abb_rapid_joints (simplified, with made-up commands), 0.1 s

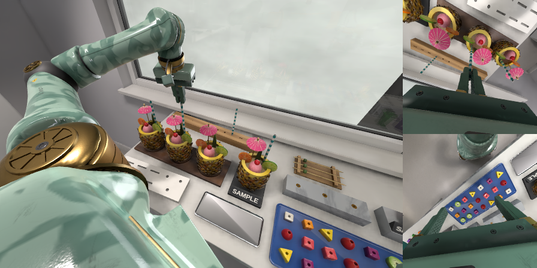R joints 108 45 -94 124 -114 108 -136, 375 -165 251, 0 1 -100, 0 100 1, 110. L joints 101 96 -76 121 133 -126 106, 346 481 299, 18 12 -98, -60 80 -1, 7. Torso joints 366. Base. Head 52 42. Camera 108 65 569, 46 58 -68, 78 -62 0
T_ROB_R: MoveAbsJ [108.4,45.4,-93.6,124.4,-114.1,108.1,-135.9], v10, fine, tool0;
T_ROB_R: g_MoveTo 110.0;
T_ROB_L: MoveAbsJ [101.0,95.7,-75.6,121.4,133.2,-125.6,105.9], v10, fine, tool0;
T_ROB_L: g_MoveTo 6.9;
Set_torso [366.1];
Set_base [0.0,0.0,0.0];
Set_head [51.6,42.4];

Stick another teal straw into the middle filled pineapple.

T_ROB_L: MoveAbsJ [99.8,96.6,-77.4,122.2,129.4,-121.4,103.4], v100, fine, tool0;
T_ROB_L: g_MoveTo 7.3;
Set_base [0.1,0.1,0.0];
Set_head [51.5,42.5];
